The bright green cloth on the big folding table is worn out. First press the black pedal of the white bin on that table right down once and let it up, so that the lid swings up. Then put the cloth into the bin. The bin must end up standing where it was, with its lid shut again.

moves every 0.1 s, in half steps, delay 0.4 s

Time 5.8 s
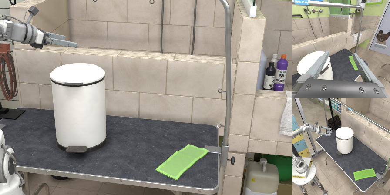C523 R430579585572531562562509422080e391556461

hold
R500516504497498501500
R499542511495496502492
R498572519491494505500
R495596526489492506486
R493608530486490507500
R493612530485488509486
R494612528485488509500
R494612528485488509486
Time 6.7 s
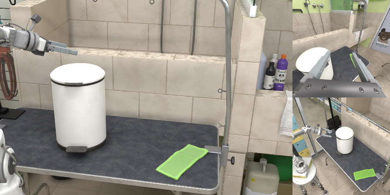C523 R430590588570535563565507424065e391556463

R494614528485488509500
R495612526484488510487
R495610526484488510500
R495610526484488510489
R495612526482488510500
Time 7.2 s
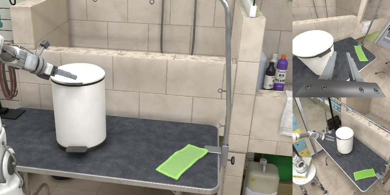C523 R428619596560548564572502430031e391554476

R495612526482488510494
R495612526483488512500
R493612525483488512500
R493610525484488510500e507532589
R492610523486488511500
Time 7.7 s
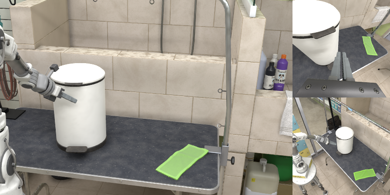C523 R427649603549562561579499438000e392555495

R492608523486488511500
R494604522489488510500
R493586519491490509500
R495560511495494506500
R495530506497496503500
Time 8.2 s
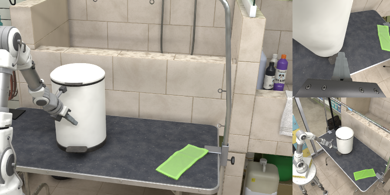C523 R425682610534576555586499448000e396565524

R498512504
hold
hold
R500502500
R500526504
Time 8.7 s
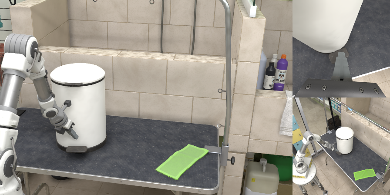C523 R424696613528580553588500453000e402572534

R498550508
R499562513
R497558512
R499542506
R499524502
R498516499
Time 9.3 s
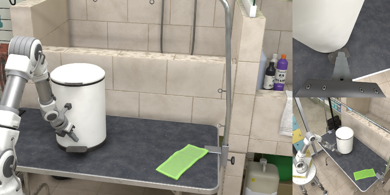C523 R424701614528581552588500453000e405576538

R498516499
R498528499499500502500
R497538501
R497544501
R497548501
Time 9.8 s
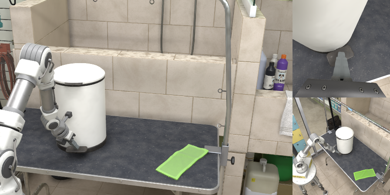C523 R424710616528580553588500453000e410583544

R497546501
R498540499
R498530499
R500502500500500500510
R501502503500500500505
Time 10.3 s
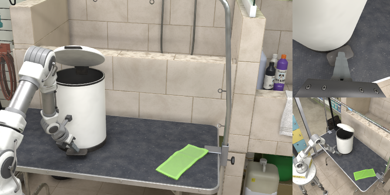C523 R424715616528579554588501453000e413588547

hold
hold
hold
R504498500
R503474499
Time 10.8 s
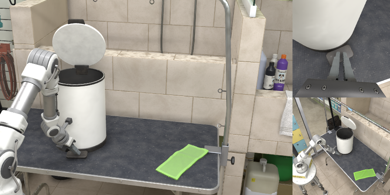C523 R424717616528579554588501452009e414588548

R501444498501500498500
R499414497503500495500
R497396497504500495500
R496386498505500494500
R496384500505500494500
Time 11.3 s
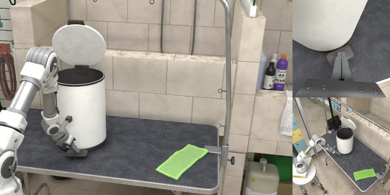C523 R423713616528579554588501453000e413587547

R495384502508498493500
R497386503508496493500
R498386504508496493500
R498384508508494493500
R502386510508494493500
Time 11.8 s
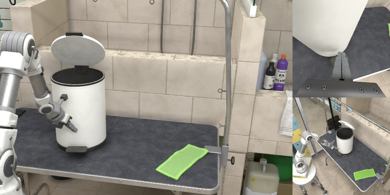C523 R422682616532574558588498453000e399567526

R502392510510494493500
R502408510508494493500
R503426508505494494500
R507434510504494495500
R507434510505496494500
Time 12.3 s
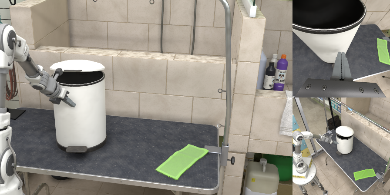C523 R422655617534568565590496457000e394559510

R507420519506496492500
R508402530507494490500
R512392541509496491500
R511396549510498492500
R510400560510498492500
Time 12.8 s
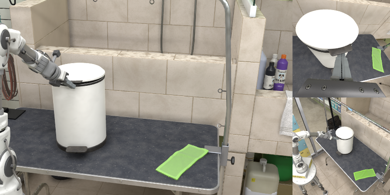C523 R423635619534563570592493461000e394556500

R510410573510498493500
R514426588509498495500
R516444604507500494500
R511456604506500496500
R509468601505500498500
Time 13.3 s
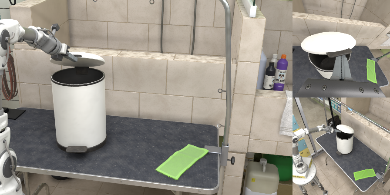C523 R425607631536554576593489464000e394556498

R513482601505500498500
R513490601505500498500e508556596
R514498599
R514502594504502500500
R515506577504502500500
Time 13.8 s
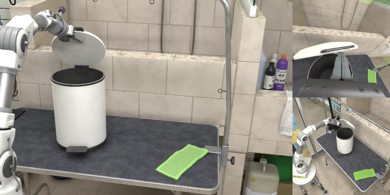C523 R429595657537550578592489463000e400563519

R509506557504500500500
R506504529504500500500
R502500510
hold
R500498500
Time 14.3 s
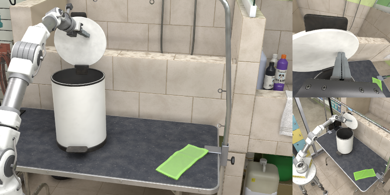C523 R432595680538548579592489462000e402581544

R503502497
R518516484497502503500
R537534468493504506500
R556552455489506510500
R566566447486508511500
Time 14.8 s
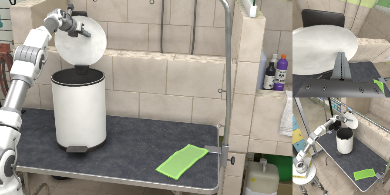C523 R432596682538547580592490462000e403585548

R573574446486510511500
R574574444486510511509
R575576447486510511500
R576578449489510510512
R575578453490510508500
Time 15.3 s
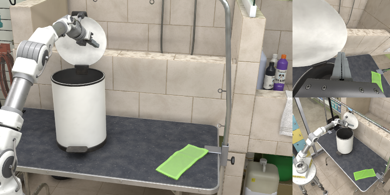C523 R445608672538556574591493458000e408580542

R576578454490512508510
R576578454490512508500
R576578454492510507510
R574574455493510506500
R576576454493510506510
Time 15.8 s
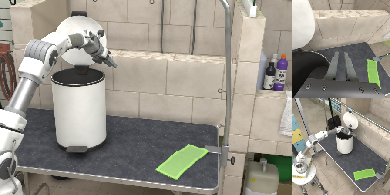C523 R465628659539566564587496450025e417578536

R576576454493510506500
R577576452495510506510
R575576453496510505500
R575576453496510505510
R575574453497510503500
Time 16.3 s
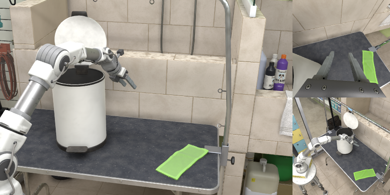C523 R485649646541573555582498442047e427581535

R575574453497510503509
R575574453497510503500
R575574451497510503500
R574574450498510504500
R573572452499508502500
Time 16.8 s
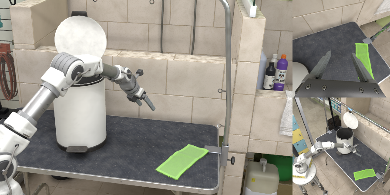C523 R505669634542577548576499435074e438588534

R575572451499508502500
R575574451499510502500
R571572451499510502500
R566568453499508502500
R552552464499506502500
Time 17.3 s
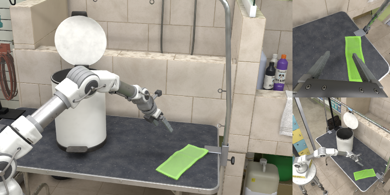C523 R525688621544579543571499429076e450599532

R534532478500504500500
R516514490
R506506496498502499500
hold
R500500500500500500500
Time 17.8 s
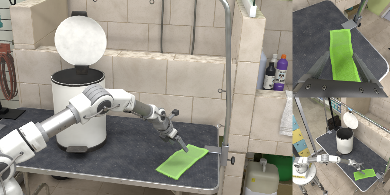C523 R541705610545580539565500424076e461613529

hold
hold
hold
hold
R506520505
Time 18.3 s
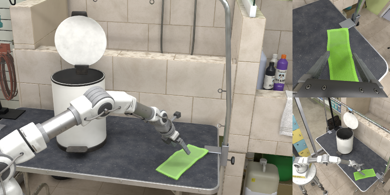C523 R543706609546580538565500424076e462616529

R514540513
R519556515
R519556515
R513548510
R505534504500500500486
R502516501
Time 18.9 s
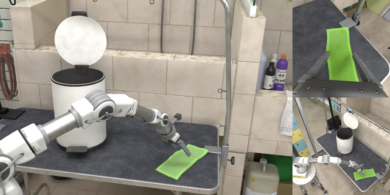C523 R544710610546580538565500424076e463620530

R500506500500500500490
R498502499500500500490
R497504497500500500490
R497504497500500500490
R497504497500500500490
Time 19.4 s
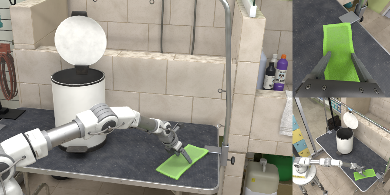C523 R547720612546580538565500424063e464632532

R496502498500500500490
R496504498500500500490
R496504498499500502490
R497502497499500502490
R497504497499500502490
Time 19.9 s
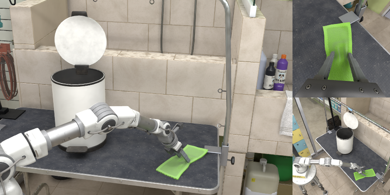C523 R547720612546580539565500424044e464631532

R496500498500500500490
R492480503498500499490
R487454509497498501492
R478422514499498502494
R473404512500498500500
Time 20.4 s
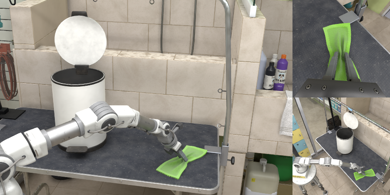C523 R546720611546580539565500424021e464630532

R466394515500496500500
R467402514
R473422510499498502500
R480446506
R490474502
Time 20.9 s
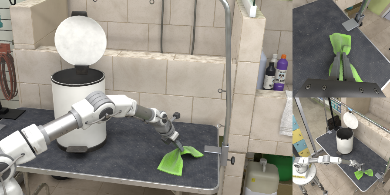C523 R542706614545580539566499425007e461618531

hold
hold
hold
hold
hold
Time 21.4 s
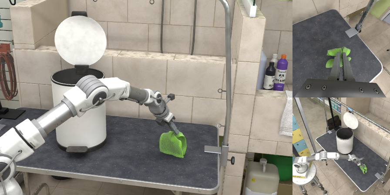C523 R536688616544581539567499426007e457606529

hold
hold
hold
hold
hold
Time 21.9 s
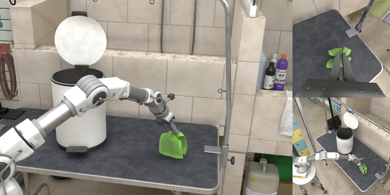C523 R535688616544581539567499426007e457606529

hold
R497496501500498500500
R486478507
R471458511500496500500
R453434516500494500500
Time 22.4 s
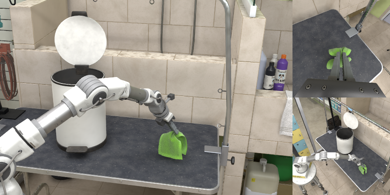C523 R535688616544581539567499426007e457606529

R442420520499494502500
R436412524499494502500
R436414524500492500500
R437414522500492500500
R435414521499492502500
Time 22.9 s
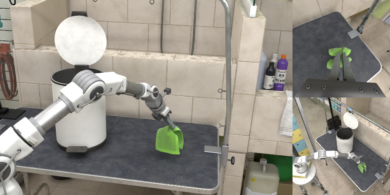C523 R530681618543581540569499428007e454600528

R435416521499492502500
R435416521500494500500
R433416522500494500500
R433416522502492501500
R435418521502492501500
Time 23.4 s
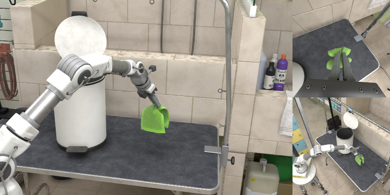C523 R513657624540581543573500432007e444586525

R433416522501492498500
R429418525501492498500
R428418522500492500500
R428422522500492500500
R425424525501490498500
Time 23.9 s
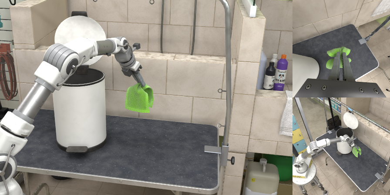C523 R496635629537581546577500437007e435578523

R422428526501490498500
R419432527501490498500
R411442530501488498500
R407454530499486497500
R403474534496484498500
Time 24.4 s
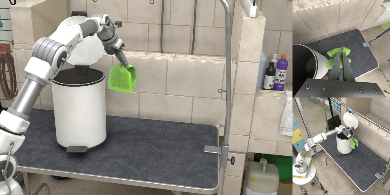C523 R476614635535580549582499443007e426573524

R401496538496484498500
R405524538496482498500
R413548535495482496500
R427572530494482495500
R442588526494482495500
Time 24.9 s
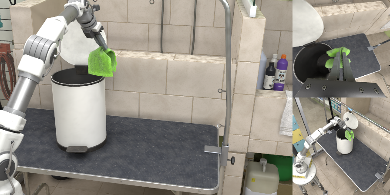C523 R453600643531580552588497452007e418573530

R460598519493484497500
R470604517493486497500
R477608516492486494500
R482606511492488494500
R487606509492490494500
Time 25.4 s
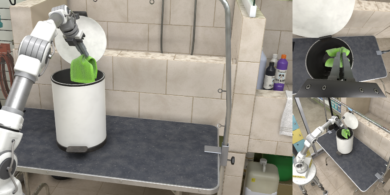C523 R431614652526582552594492466007e413575534

R488598508494490495500
R490578507495490496500
R494552504497494497540
R497526501498496499540
R499506502500498500540
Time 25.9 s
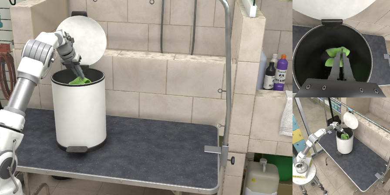C523 R425642655524584549596486478007e413579539

R502498501500500500540
R500498500500500500540
R500500500500500500540
R500500500500500500540e493498501
R500500500500500500529
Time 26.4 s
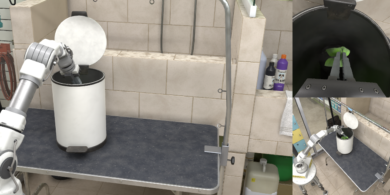C523 R424654656523585548597483483007e414583542

hold
hold
hold
R490476502503498495500
R480450506504496491500
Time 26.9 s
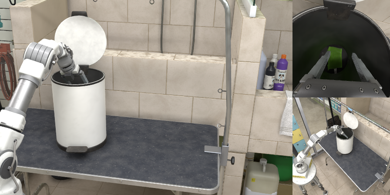C523 R424654656523585548597483483079e413582543

R467424509507494485500
R463412514508494482500
R450404517509492480500
R445410519510492478500
R435418525511492476500
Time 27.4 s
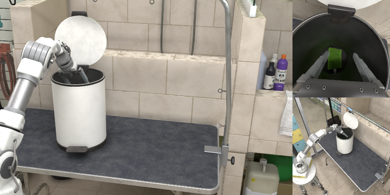C523 R422649657525583549597480484080e411581542

R423430528512494475500
R416442534513494473500
R410450538512492470500
R415460542512492468500
R417468547515492467500
